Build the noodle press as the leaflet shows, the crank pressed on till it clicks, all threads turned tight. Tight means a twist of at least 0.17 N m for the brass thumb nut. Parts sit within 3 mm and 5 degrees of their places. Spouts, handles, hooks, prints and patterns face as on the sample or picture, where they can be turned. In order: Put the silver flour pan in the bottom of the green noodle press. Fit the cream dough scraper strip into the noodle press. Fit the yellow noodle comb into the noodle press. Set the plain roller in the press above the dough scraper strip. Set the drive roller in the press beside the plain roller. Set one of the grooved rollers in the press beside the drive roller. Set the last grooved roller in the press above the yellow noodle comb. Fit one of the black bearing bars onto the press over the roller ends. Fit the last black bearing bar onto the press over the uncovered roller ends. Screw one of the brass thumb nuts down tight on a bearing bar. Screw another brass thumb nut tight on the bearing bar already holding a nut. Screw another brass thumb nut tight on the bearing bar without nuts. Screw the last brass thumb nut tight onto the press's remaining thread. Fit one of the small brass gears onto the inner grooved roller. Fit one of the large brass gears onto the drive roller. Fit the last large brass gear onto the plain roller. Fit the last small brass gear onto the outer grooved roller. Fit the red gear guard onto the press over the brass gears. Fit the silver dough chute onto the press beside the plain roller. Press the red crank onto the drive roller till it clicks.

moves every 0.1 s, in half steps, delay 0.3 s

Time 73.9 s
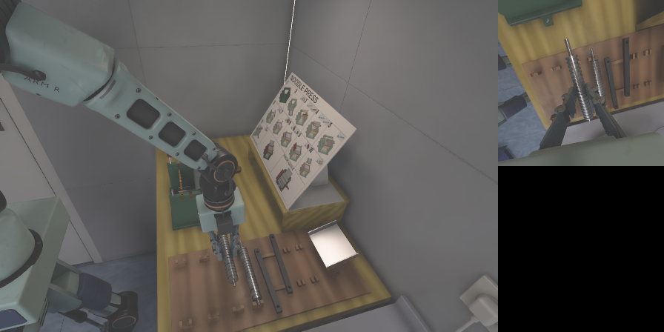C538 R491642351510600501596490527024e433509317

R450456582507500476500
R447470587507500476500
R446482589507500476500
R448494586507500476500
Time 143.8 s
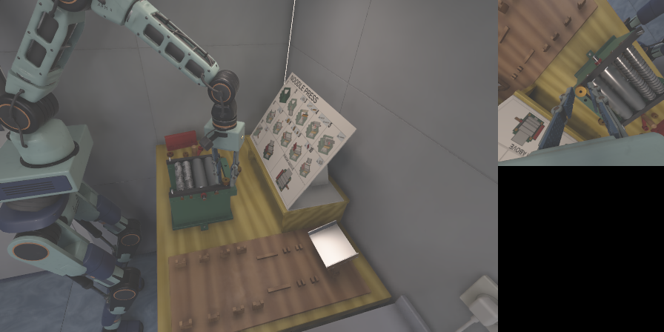C538 R488631402500600499400500508033e414515410

R500500500500398500500
R500500500502398501500
R500500500502398501500
R501500498500398500500
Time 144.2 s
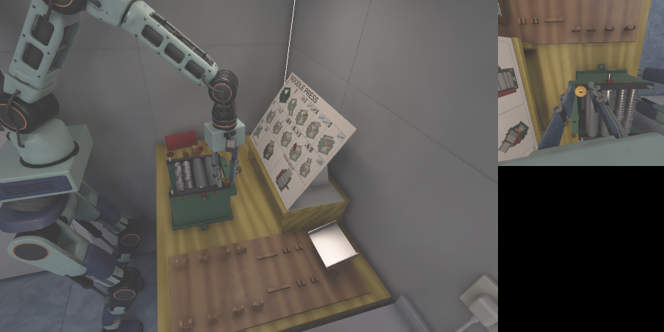C538 R488631402500600499424499435034e414515404

R500500500500396500500
R500500500500396500500e497506466
R500500500500398500500
R498500499500398500500
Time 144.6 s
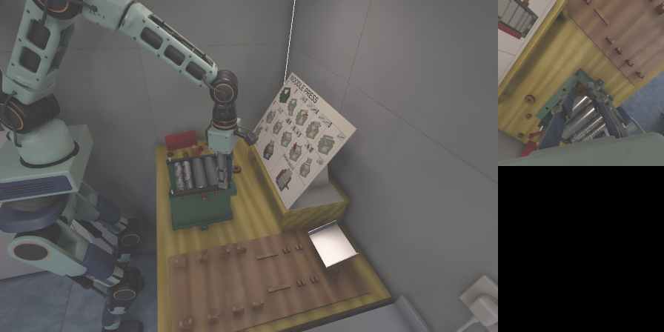C538 R488631402500600499491499400033e414515398

R500500500500398500500
R500502500500396500500
R500502500500396500500
R500500500500398500500
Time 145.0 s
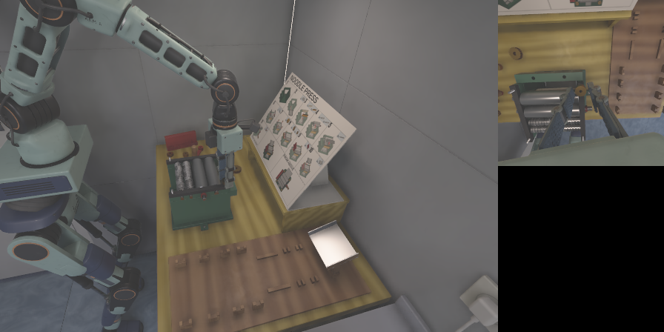C538 R488631401500600499564500423034e414517392

R500500500500398500500
R500500500500398500500e500514462
R500500500500400500500
R501500498500418500500
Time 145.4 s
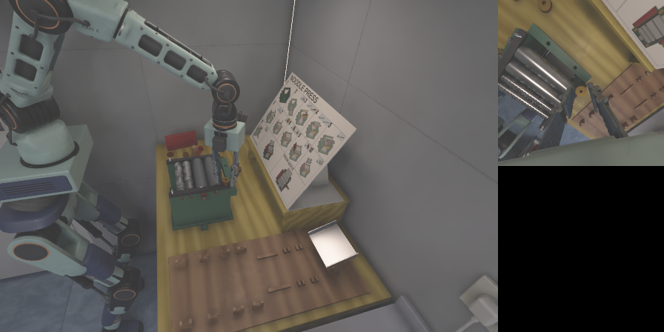C538 R488631402500600499600500490033e414519386

R500500500500446500479
R499500502501492498500
R498500499500534500500
R500500500502570501500
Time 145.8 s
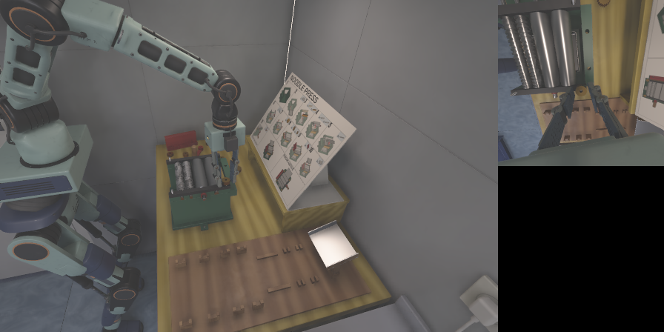C538 R488631401499600499584501554034e414522379

R500500500502594501500
R500500500500602500500
R498500499499604502500
R498500499499604502500
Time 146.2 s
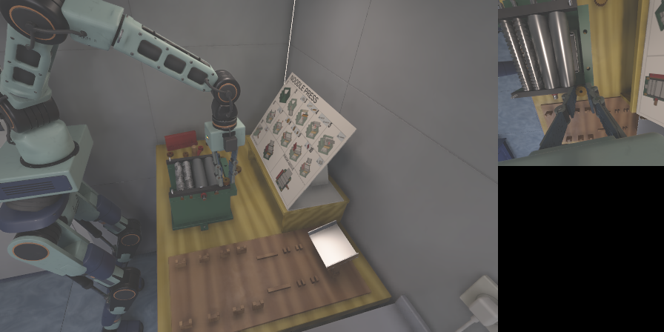C538 R488631402500600499594501533024e413520382

R498500499499604502500
R498500499499604502500e501494526
R498500499499604502500
R498500499499604502500
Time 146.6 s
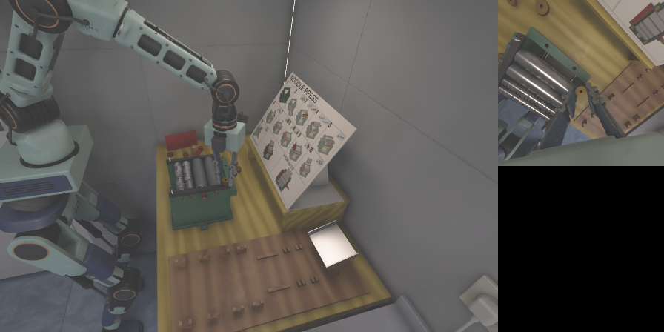C538 R488631402500600500586500449023e413517391

R498500499499602502500
R498500499500602500500
R498500499500604500500
R498500499502604501500
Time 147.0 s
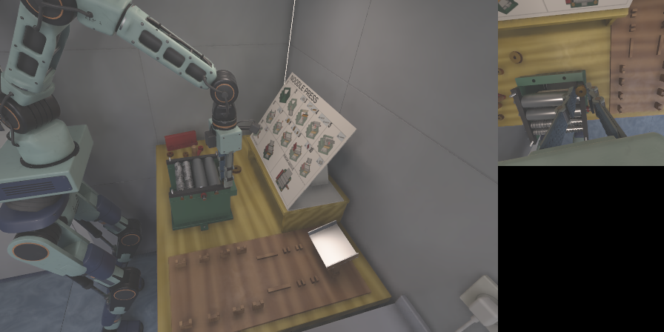C538 R488631402500600499526499403023e414516397

R498500499502602501500
R500500500500604500500e502500520
R500500500500604500500
R500500500502604501500
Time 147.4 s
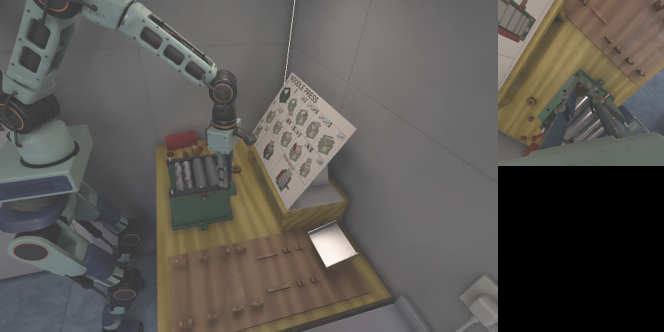C538 R488631402500600500450500413023e414515403

R500500500500602500500
R500500500500604500500
R500500500500604500500
R500500500499602502500
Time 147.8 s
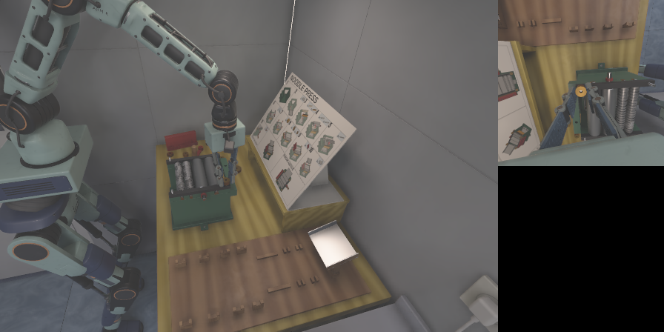C538 R488631402500600500404500473023e414515408

R500500500499602502500
R500500500500604500500
R500500500500604500500
R500500500500602500500
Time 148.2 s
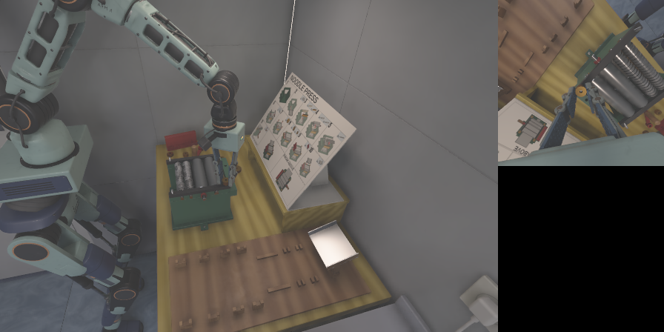C538 R488631402500600500413500548023e415515415

R500500500500598500500e504504521
R500500500500582500500
R500500500500558500500
R500500500500532500500
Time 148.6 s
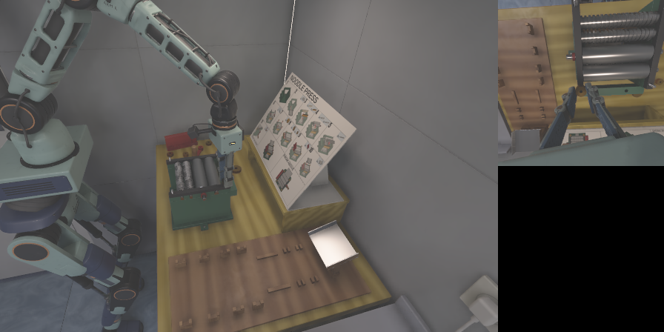C538 R488631402500600500471500596023e415516420

hold
hold
R500500500500478500510
R500500500500454500500
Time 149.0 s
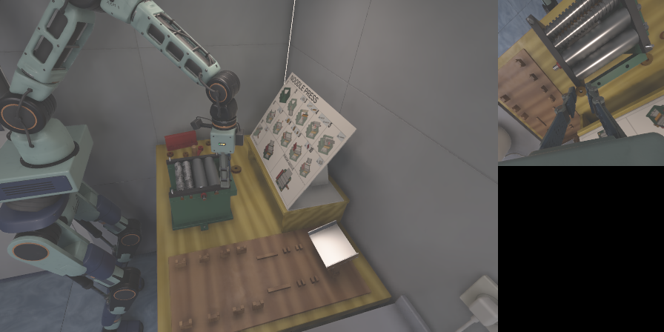C538 R488631402500600500508500600023e415516423

R500500500500428500500
R501500498500408500500
R500500500500398500500
R500500500500398500500
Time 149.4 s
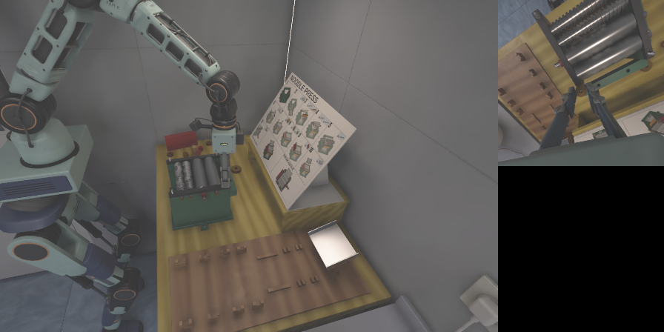C538 R488631402500600500485500599034e415516420

R500500500500398500500
R500500500500396500500
R500500500500396500500
R500500500500398500500e497498466
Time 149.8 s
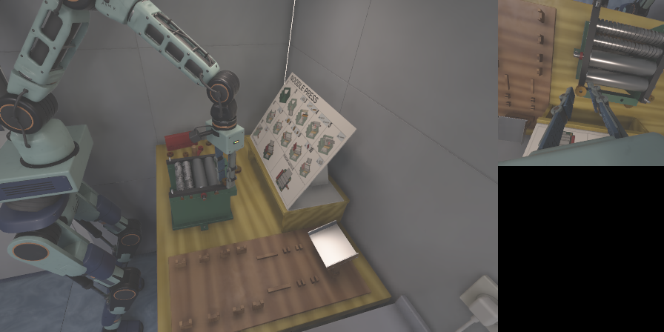C538 R488631402500600500421500561033e415515414

R500500500500398500500
R498500499500396500500
R499500502500396500500
R500500500500396500500
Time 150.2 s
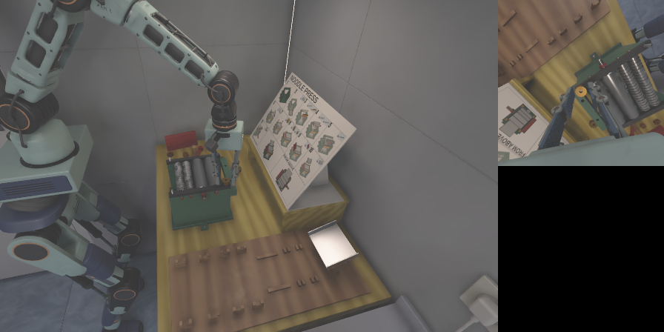C538 R488631402500600500400500498033e414515410

R501500498500396500500
R500500500500398500500
R500500500500398500500
R500500500500396500500
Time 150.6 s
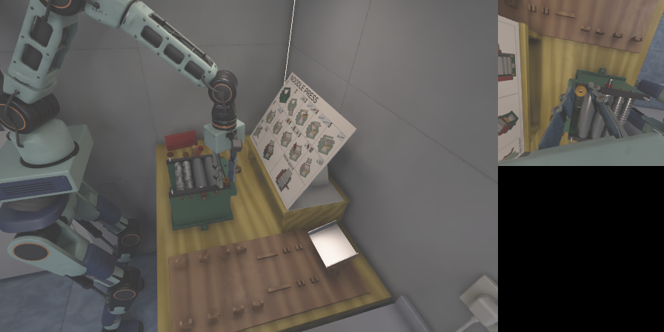C538 R488631402500600499438500421033e414515402

R500500500500398500500
R500500500500398500500
R500500500500398500500e499508464
R500500500500398500500
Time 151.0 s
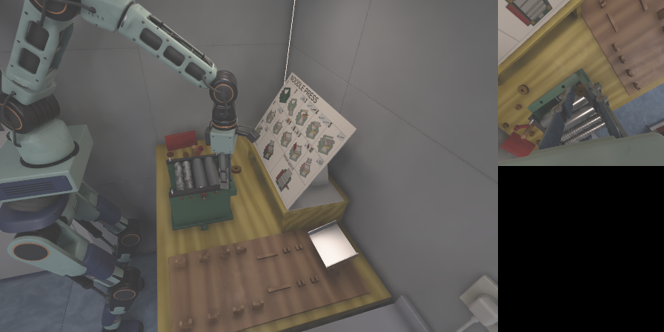C538 R488631402500600500511500401034e414516397

R498500499500396500500
R500500500500396500500
R500502500500398500500
R500502500500398500500
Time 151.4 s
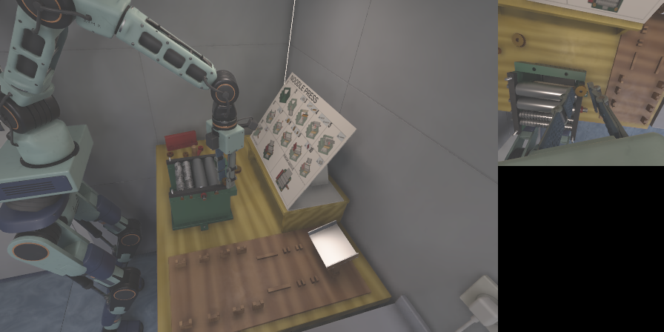C538 R488631401500600499577500437034e413517390

R498500499500396500500
R500500500500400500500
R500500500500420500500
R500500500500446500479
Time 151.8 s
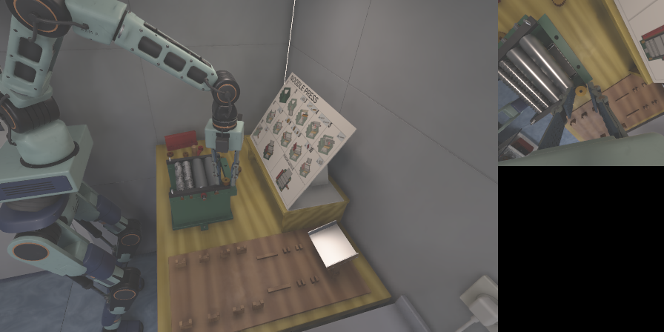C538 R488631402499600499600501510033e414520383

R500500500500490500500
R500500500500534500500e500498504
R498500499500572500500
R498500499500594500500
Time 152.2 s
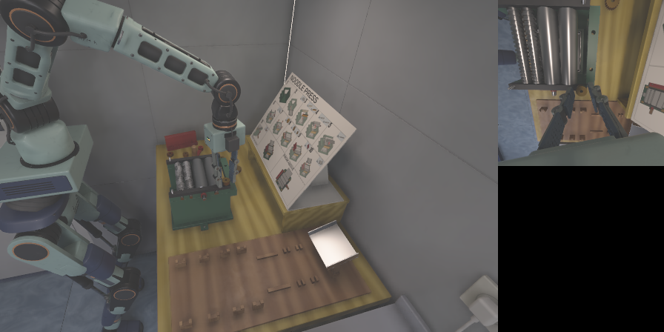C538 R488631401499600499582501557026e414521380

R498500499500604500500
R498500499500604500500
R498500499500602500500
R500500500500604500500
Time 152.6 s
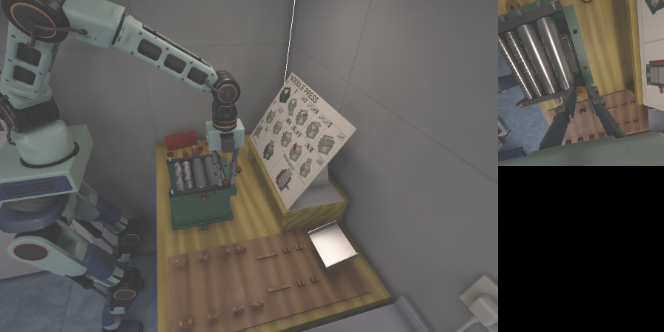C538 R488631401500600499600500505024e413519385

R500500500499602502500
R500500500499602502500e502494524
R500500500500604500500
R500500500500604500500
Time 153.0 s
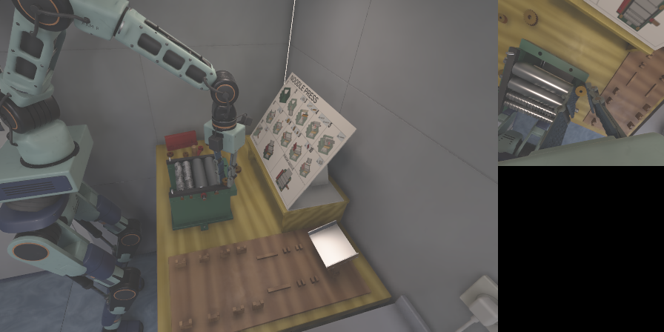C538 R488631402500600500575500433024e414517392

R500500500500604500500
R500500500500604500500
R500500500500602500500
R500500500500604500500
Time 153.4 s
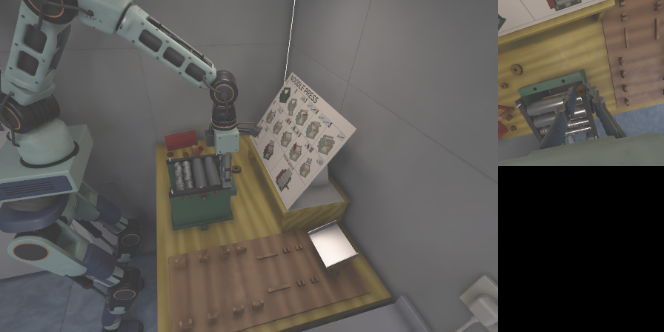C538 R488631402500600499506499400024e414515398

R500500500500602500500
R498500499500602500500
R498500499500604500500e502500520
R498500499500604500500
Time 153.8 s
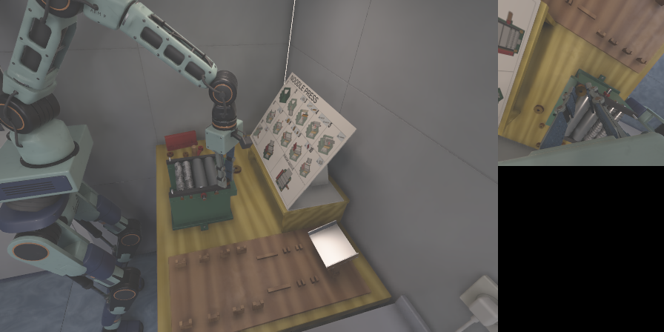C538 R488631402500600500434500425024e414515405

R498500499500602500500
R498500499500602500500
R498500499500604500500
R498500499500604500500
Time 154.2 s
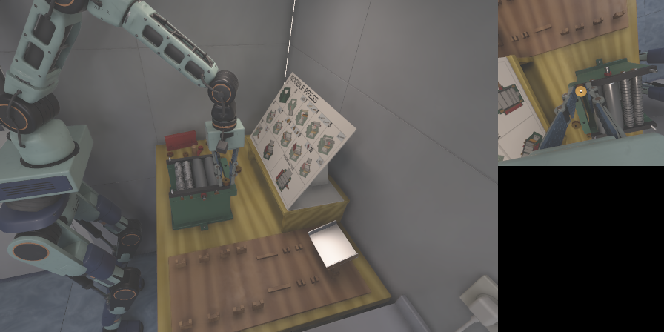C538 R488631402500600500400500492023e414515410

R498500499499602502500
R498500499499602502500
R498500499500604500500
R498500499500600500500e504504521
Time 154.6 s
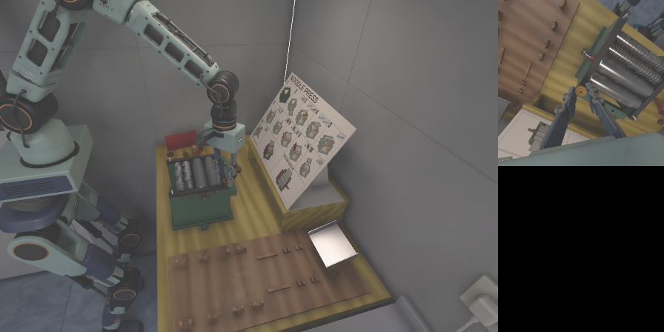C538 R488631402500600500424500564023e415515416

R498500499500580500500
R498500499501558503500
R498500499501532503500
hold
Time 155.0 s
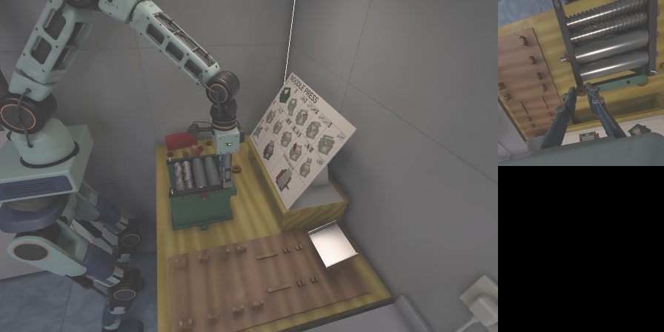C538 R488631402500600500488500599023e415516421

hold
R498500499500478500510
R498500499500452500500
R498500499500426500500
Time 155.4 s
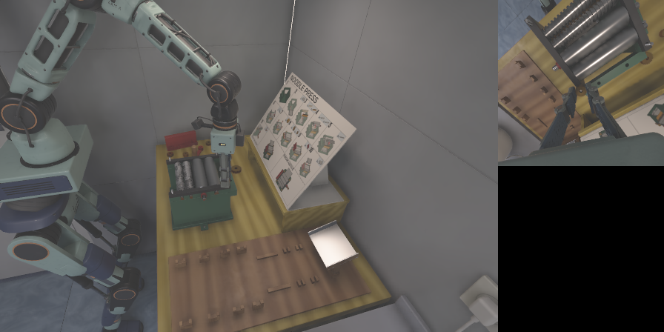C538 R488631402500600500508500600023e416517422

R500500500500408500500
R500500500500398500500
R502500501500396500500
R502500501501396498500
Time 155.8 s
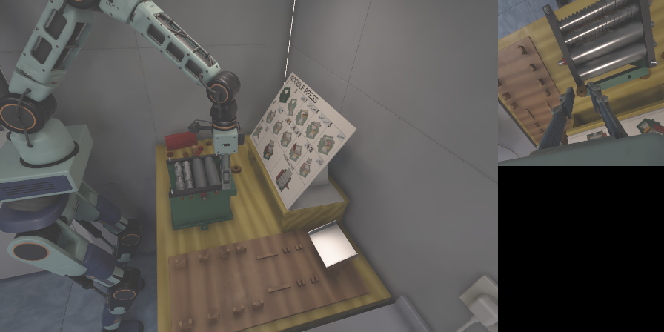C538 R488631402500600500467500595034e415516419

R500500500501398498500
R500498500500398500500
R500498500500398500500
R500500500500398500500e496500467
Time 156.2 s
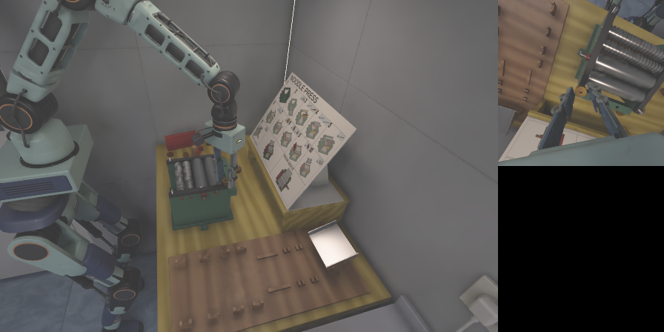C538 R488631402500600500410500544034e415515413

R500500500500396500500
R500500500500396500500
R500500500500396500500
R500502500500398500500
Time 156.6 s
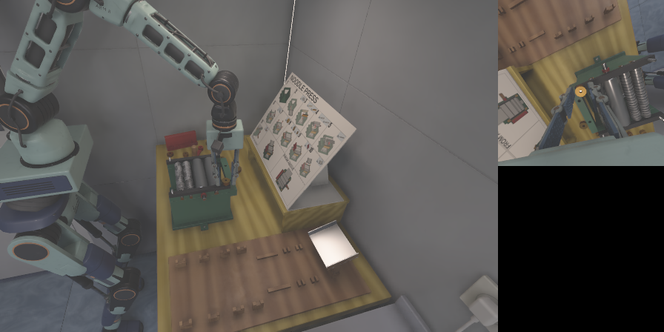C538 R488631402500600499405500469034e414515407

R500500500500398500500
R500500500500396500500
R500500500500396500500
R500500500500398500500
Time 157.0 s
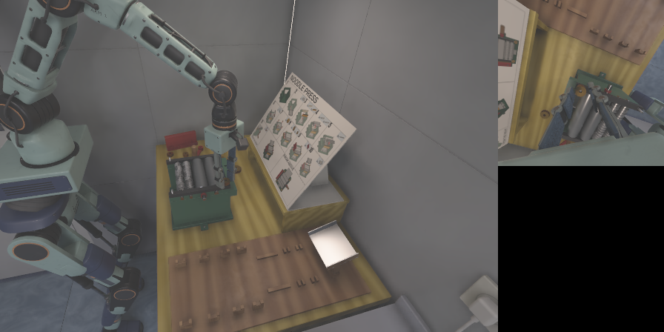C538 R488631402500600499454499411034e414515401

R500500500500398500500e500506465
R500500500500396500500
R501502498500396500500
R500500500500396500500
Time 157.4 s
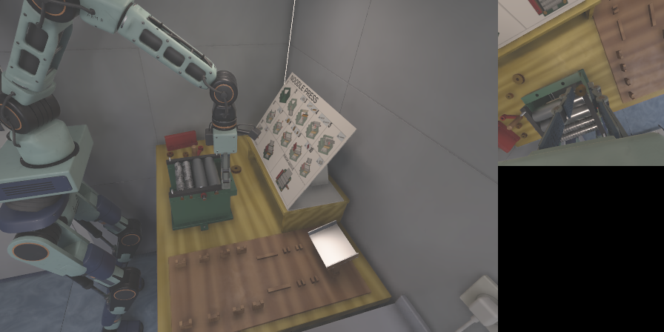C538 R488631402500600499530499404034e414516395

R498500499500398500500
R498500499500398500500
R500500500500398500500
R500500500500396500500
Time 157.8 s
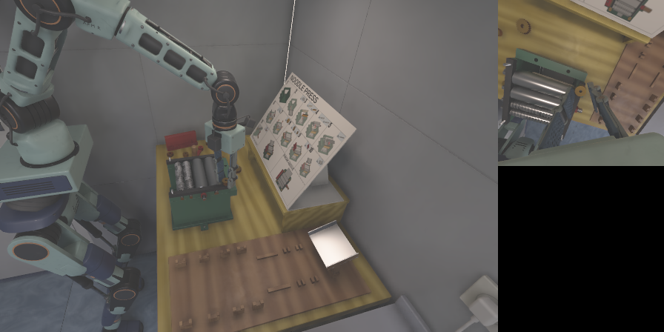C538 R488631401500600499588500453034e414518388

R500502500500400500500e500516465
R500500500500418500500
R500500500500444500479
R502500501500490500500
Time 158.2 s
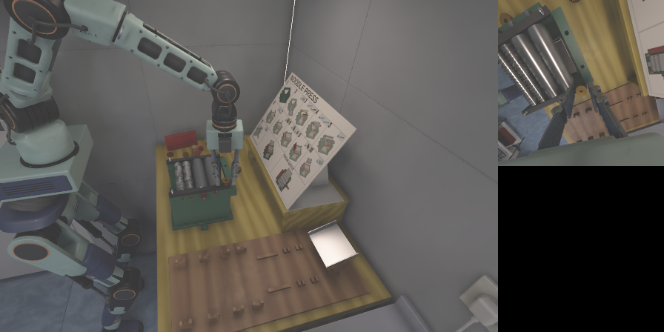C538 R488631401499600499596501528034e414521381

R500500500500536500500
R498500499500572500500
R498500499500594500500
R498500499500602500500
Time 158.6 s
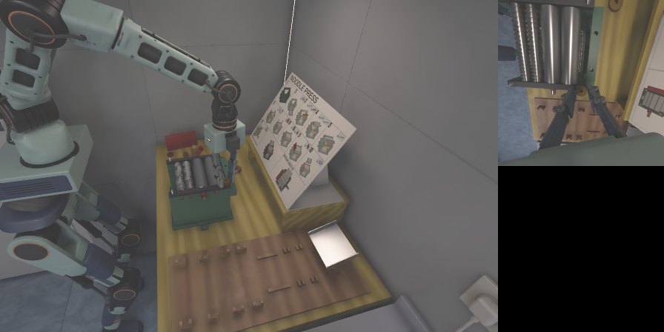C538 R488632402499600499586501552024e414521381

R498500499500604500500
R498500499500604500500e501492526
R498500499499604502500
R498500499499602502500
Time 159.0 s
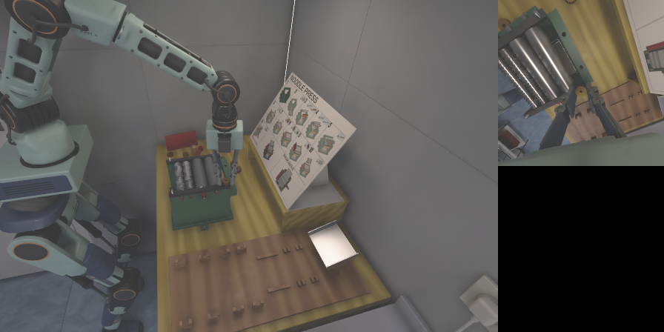C538 R488631402500600499600500495024e414519385

R498500499500604500500
R498500499500604500500
R498500499499602502500
R498500499501604503500
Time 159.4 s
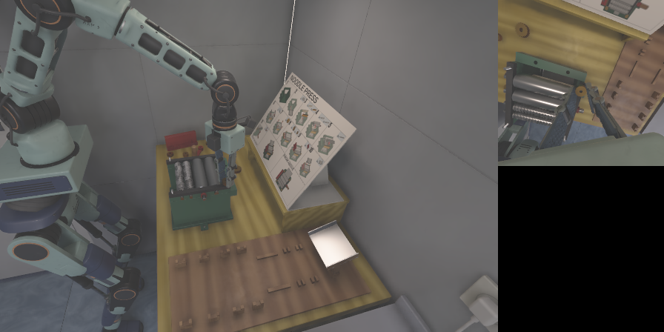C538 R488631402500600499560499420024e413516393

R498500499500604500500
R498500499500602500500
R498500499500602500500e502498520
R498500499502604501500
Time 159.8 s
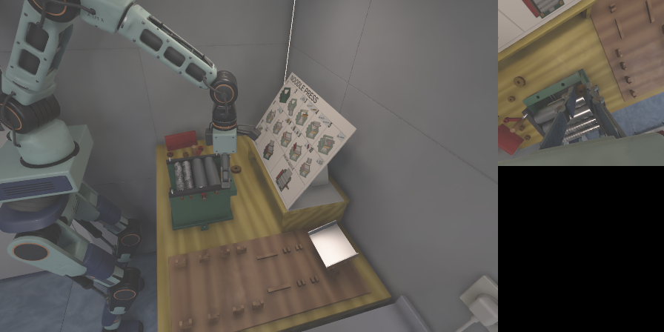C538 R488631402500600500486500401024e414515400

R498500499502604501500
R498500499499604502500
R498500499499604502500
R498500499499604502500
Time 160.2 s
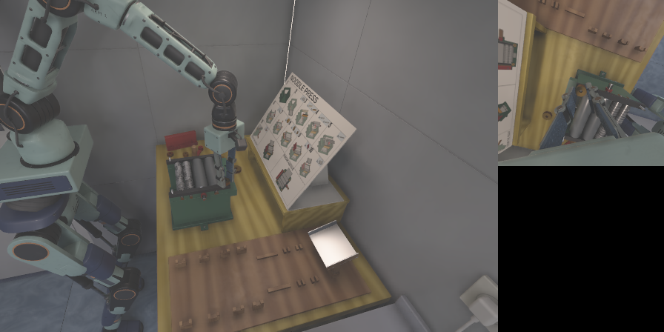C538 R488631402500600500428500431024e414515404

R498500499499604502500
R498500499499604502500
R498500499499602502500
R498500499499602502500
